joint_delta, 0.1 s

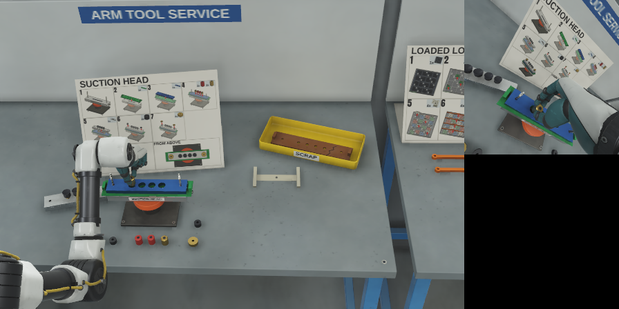R joints 31 11 96 11 -90 2, 569 -297 141, -1 0 -100, 100 -1 -1, 11, tips 15 31 124, 24 54 126, 6 59 125, -10 43 56, -22 42 51. Torso joints 404. Base. Camera -596 -686 1379, 71 6 -70, 4 -100 -5

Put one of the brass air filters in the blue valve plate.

R502496491496506498489t502512497i498493497m500494497r500500500l500500500 B500500500
